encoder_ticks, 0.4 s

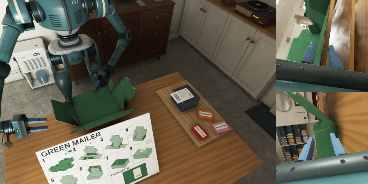R joints 49 35 -41 33 136 -86 -26, 576 -269 919, 22 96 -16, 13 -19 -97, 41. L joints -3 33 -52 97 36 22 -107, 378 33 822, 72 -69 1, 1 0 -100, 31. Torso joints 436. Base. Camera 1191 -118 1688, -59 33 -74, 45 89 4
2600,2449,1579,2423,3594,1069,1755,41,2013,2424,1460,3157,2461,2294,827,31,436,0,0,2048

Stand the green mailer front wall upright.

2599,2449,1579,2426,3594,1070,1756,41,1983,2299,1545,3123,2467,2238,746,24,436,0,0,2048
